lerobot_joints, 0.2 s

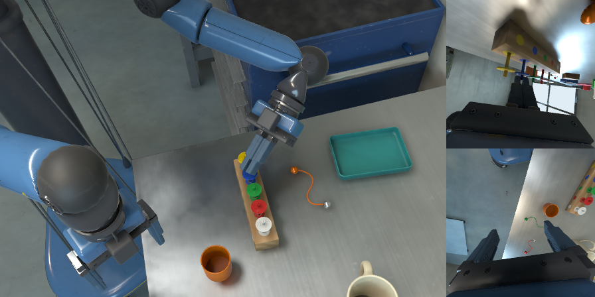R joints -18 29 85 0 -114 18, 569 -58 1070, 0 0 -100, 0 100 0, 94. L joints 27 17 59 56 -97 -110, 508 229 937, 15 -85 -51, 98 18 0, 5. Torso joints 831. Base. Camera 914 -74 1728, -49 30 -82, 64 76 -10
{"right_j1.pos": -17.9, "right_j2.pos": 29.2, "right_j3.pos": 85.1, "right_j4.pos": 0.0, "right_j5.pos": -114.4, "right_j6.pos": 17.9, "right_grip.pos": 100, "left_j1.pos": 27.3, "left_j2.pos": 17.2, "left_j3.pos": 59.4, "left_j4.pos": 56.2, "left_j5.pos": -97.3, "left_j6.pos": -110.5, "left_grip.pos": 5, "t1.pos": 831.1, "forward.pos": 0.0, "left.pos": 0.0, "turn_left.pos": 0.0}

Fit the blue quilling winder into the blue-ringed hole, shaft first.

{"right_j1.pos": -17.9, "right_j2.pos": 29.4, "right_j3.pos": 84.8, "right_j4.pos": 0.0, "right_j5.pos": -114.3, "right_j6.pos": 17.9, "right_grip.pos": 100, "left_j1.pos": 27.2, "left_j2.pos": 17.2, "left_j3.pos": 59.3, "left_j4.pos": 56.1, "left_j5.pos": -97.2, "left_j6.pos": -110.3, "left_grip.pos": 17, "t1.pos": 830.8, "forward.pos": 0.0, "left.pos": 0.2, "turn_left.pos": 0.0}
